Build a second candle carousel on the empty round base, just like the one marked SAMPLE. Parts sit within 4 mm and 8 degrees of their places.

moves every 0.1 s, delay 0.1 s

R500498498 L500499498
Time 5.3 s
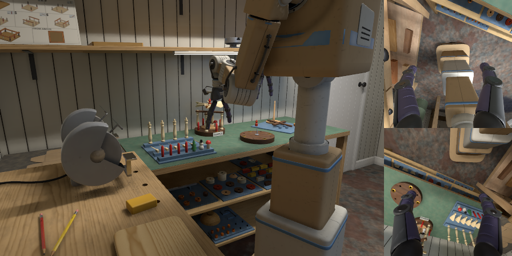C514 R590538564500600500432500427126t500426646i500574647e630445588 L528560508500600500568500573126t500575646i500426647e537520445

R500500498 L500500498
R500505498e501514501 L500505498e499505502
R501511498e503526502 L500511499e499512502
R501517499e503533502 L500517499e499519502
R500522499e502535501 L500522499e499521501
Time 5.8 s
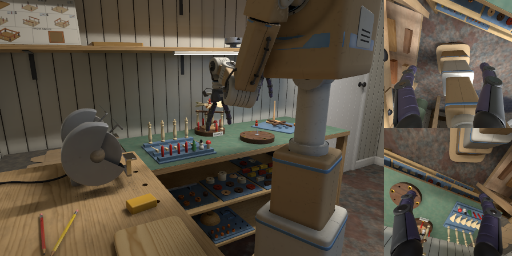C514 R590542564500600500432500427126t500426646i500574647e631454588 L528563508500600500568500573126t500575646i500426647e537524445

R500527498e500538501 L501527498e500522500
R500524498e500534500 L500524498e500521501
R500521498e500530500 L500522498e500521501
R500520498e500528500 L500520498e500521502
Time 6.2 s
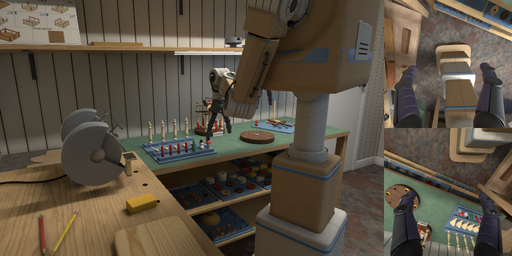C514 R590553564500600500432500427126t500426646i500574647e632468589 L528574508500600500568500573126t500575646i500426647e537533444

R500521498e500529500 L500521498e500521502
R500520499e500527500 L500520499e500521502
R500520499e500526500 L500520499e499521502
R501519498e500524500 L500519499e499521502
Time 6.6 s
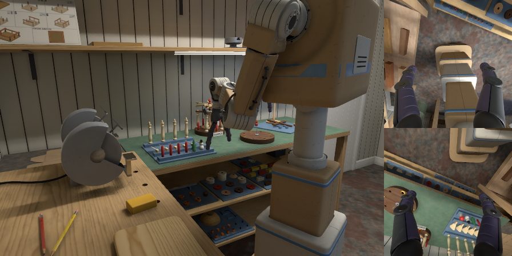C514 R590562564500600500432500427126t500426646i500574647e632479589 L528583508500600500568500573126t500575646i500426647e537542445

R500520498e499523500 L500520498e499522501
R500521498e499523500 L500521498e500522501
R500521498e499523500 L500522498e500522501
R500520499e499522500 L500521499e500521502
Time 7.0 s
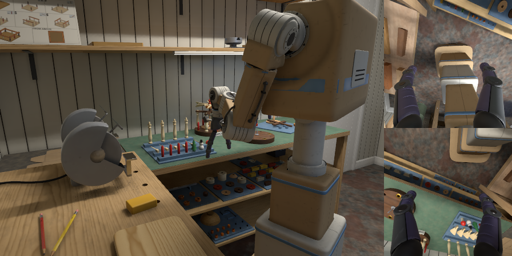C514 R590571564500600500432500427126t500426646i500574647e632489589 L528592508500600500568500573126t500575646i500426647e537552444

R500519499e499521500 L500520499e499521502
R501520499e499522500 L501520499e499521502
R501518498e500521500 L500518498e498521502
R500513498e500517500 L500513499e497519503
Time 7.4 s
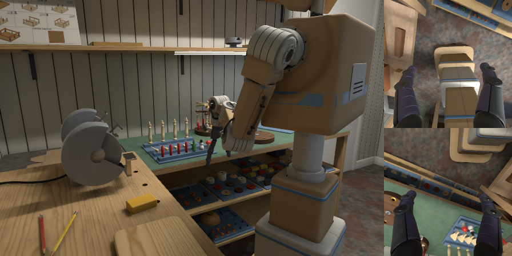C514 R590580564500600500432500427126t500426646i500574647e632497589 L529601508500600500568500573126t500575646i500426647e536561445

R500506498 L500506499e498512503
Le499503502
hold
hold
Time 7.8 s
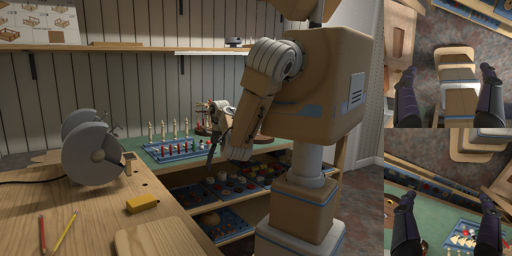C514 R590582564500600500432500427126t500426646i500574647e632499589 L528604508500600500568500573126t500575646i500426647e535564445

hold
hold
R494498503t500512500i500488500e494495500 L499501496
R487496507501499501500e492489499 L496503492
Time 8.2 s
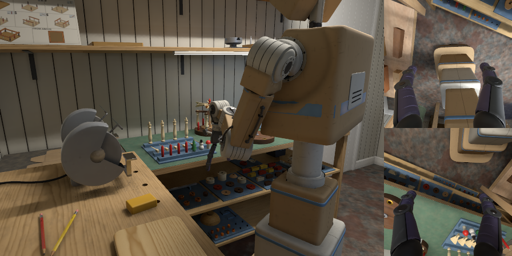C514 R589583564500600500432500427126t500428647i500571647e632499589 L528604508500600500568500573126t500575646i500426647e535564445

R477495512504496504500t500511500i500489500e489484498 L493505486
R469496515507492508500t500507499i500490499e489482497 L490508481
R464498517508488511500t500506500i500489500e491486497 L488511476
R464499518509488511500t500505500i500489500e493495498 L486514471
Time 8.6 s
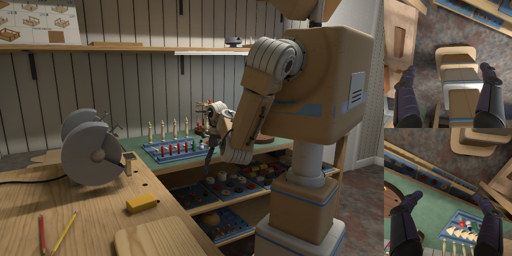C514 R577582571491599507440500420097t500442646i500556647e627492588 L524608501500600500568500573126t500575646i500426647e534567438

R470500514506492508500t500506500i500488500e492501498 L485515467
R478502509t500507500i500489500 L485518462
R488500504t500508500i500489500 L486519459
Rt500508500i500488500 L487521455
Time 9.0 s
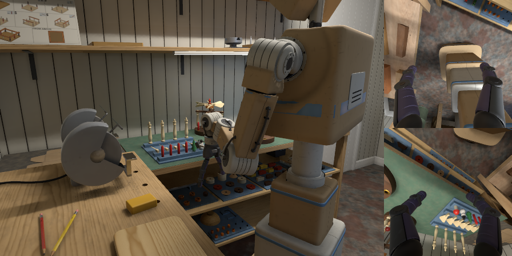C514 R567582576484598511446500416077t500449646i500543647e624493587 L518615487500600500568500573126t500575646i500426647e536570424

Rt500508500i500488500 L490522453
Rt500508500i500488500 L493523450
Rt500508500i500488500 L497522450
Rt500511500i500488500 L501522451
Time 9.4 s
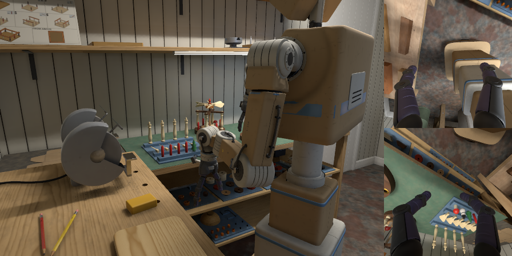C514 R567582576483598511446500416053t500459646i500529647e624493587 L515624467501600500568499573126t500575646i500426647e543571408

Rt500512500i500494500 L506521453
Rt500512500i500495500 L510520454
Rt500512500 L514518456
Rt500507498i500487496 L517516461
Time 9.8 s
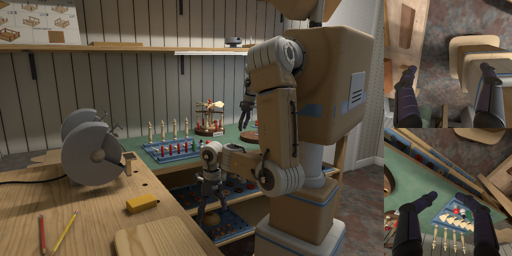C514 R567582576483598511445500416031t500474646i500522647e624493587 L518633448501600500568499573126t500575646i500426647e558569397

Rt500504500i500499500 L519515464
Rt500502500 L518513470
L516510476
L515508480
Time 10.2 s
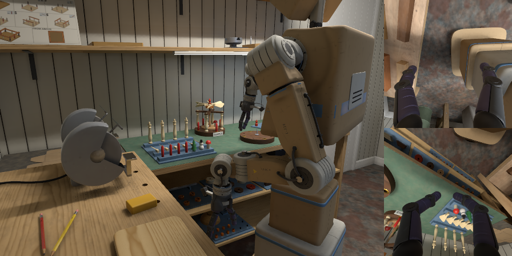C514 R567582576483598511445500416025t500478646i500520647e624493587 L525639436500600500568500573126t500575646i500426647e575565396

L511505485
L508503489
hold
hold
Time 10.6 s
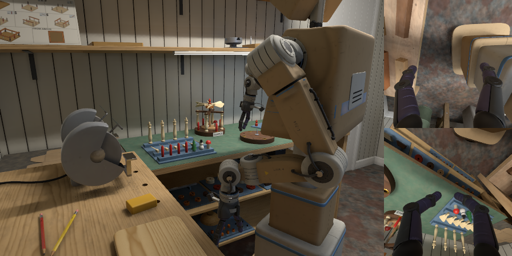C514 R567582576483598511445500416025t500478646i500520647e624493587 L528640431500600500568500573126t500575646i500426647e582562398

hold
hold
hold
R501498498
R501497498
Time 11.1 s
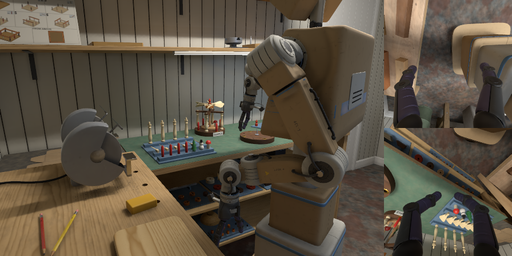C514 R567582576483598511445500416025t500478646i500520647e624493587 L528640431500600500568500573126t500575646i500426647e581562397

hold
hold
hold
B502500504
